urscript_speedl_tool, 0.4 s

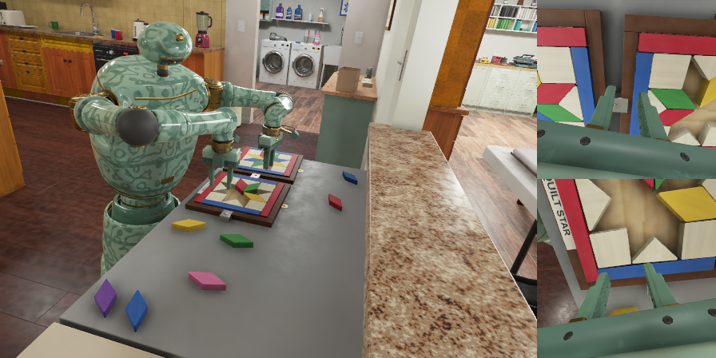R -114 506 998, -1 100 0, 99 1 -16, 46. L 42 507 1193, -1 100 0, -43 -1 -90, 29. Base. Camera 592, 4 43 90, 100 -8 0

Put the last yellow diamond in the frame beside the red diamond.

speedl(in_tool([0.000, 0.000, 0.000, 0.00, 0.00, 0.00]), a=5) # right
rq_move(149) # right
speedl(in_tool([0.000, 0.000, 0.000, 0.00, 0.00, 0.00]), a=5) # left
rq_move(187) # left
set_base([-0.001, 0.090, -0.388])
